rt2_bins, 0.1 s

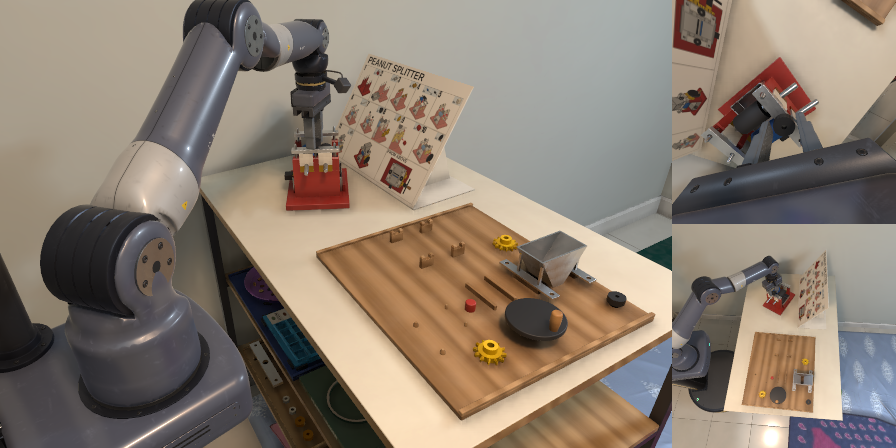R 611 338 1004, -1 0 -100, -86 -51 0, 35. Base. Camera -42 -532 1423, 54 67 -51, 76 -65 -3

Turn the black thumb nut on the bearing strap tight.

0 128 128 128 129 129 169 173 128 128 128
